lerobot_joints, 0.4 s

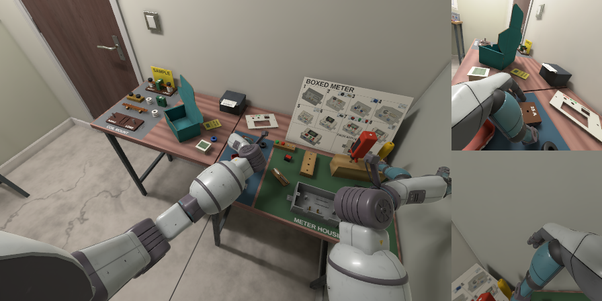R joints 1 10 -4 133 -56 -78 113, 538 -396 275, 86 -30 -41, -21 -95 24, 119, tips 21 -14 152, 30 130 154, 6 130 155. L joints 30 11 -39 84 -30 -71 131, 789 80 18, 71 -23 -67, -31 -95 0, 50, tips 22 -10 153, 22 -106 155, 9 -54 93. Torso joints 569. Camera 102 18 726, 64 15 -75, 22 -97 0
{"right_j1.pos": 0.9, "right_j2.pos": 9.9, "right_j3.pos": -3.5, "right_j4.pos": 133.2, "right_j5.pos": -55.6, "right_j6.pos": -78.2, "right_j7.pos": 112.7, "right_grip.pos": 100, "right_thumb_x.pos": 21.3, "right_thumb_y.pos": -13.5, "right_thumb_z.pos": 151.9, "right_index_x.pos": 30.0, "right_index_y.pos": 129.6, "right_index_z.pos": 153.6, "right_middle_x.pos": 5.7, "right_middle_y.pos": 130.2, "right_middle_z.pos": 154.5, "left_j1.pos": 30.2, "left_j2.pos": 10.5, "left_j3.pos": -38.5, "left_j4.pos": 83.7, "left_j5.pos": -30.3, "left_j6.pos": -71.4, "left_j7.pos": 131.4, "left_grip.pos": 42, "left_thumb_x.pos": 22.2, "left_thumb_y.pos": -10.1, "left_thumb_z.pos": 153.5, "left_index_x.pos": 21.9, "left_index_y.pos": -105.9, "left_index_z.pos": 154.8, "left_middle_x.pos": 8.9, "left_middle_y.pos": -54.3, "left_middle_z.pos": 92.6, "t1.pos": 568.9}

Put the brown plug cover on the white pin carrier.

{"right_j1.pos": 0.9, "right_j2.pos": 9.9, "right_j3.pos": -3.5, "right_j4.pos": 133.2, "right_j5.pos": -55.6, "right_j6.pos": -78.2, "right_j7.pos": 112.7, "right_grip.pos": 100, "right_thumb_x.pos": 21.2, "right_thumb_y.pos": -13.5, "right_thumb_z.pos": 151.9, "right_index_x.pos": 30.0, "right_index_y.pos": 129.5, "right_index_z.pos": 153.6, "right_middle_x.pos": 5.7, "right_middle_y.pos": 130.2, "right_middle_z.pos": 154.5, "left_j1.pos": 30.2, "left_j2.pos": 10.5, "left_j3.pos": -38.5, "left_j4.pos": 83.7, "left_j5.pos": -30.2, "left_j6.pos": -71.5, "left_j7.pos": 131.3, "left_grip.pos": 36, "left_thumb_x.pos": 21.1, "left_thumb_y.pos": -14.9, "left_thumb_z.pos": 153.5, "left_index_x.pos": 21.1, "left_index_y.pos": -100.9, "left_index_z.pos": 154.9, "left_middle_x.pos": 8.9, "left_middle_y.pos": -54.2, "left_middle_z.pos": 92.6, "t1.pos": 568.7}
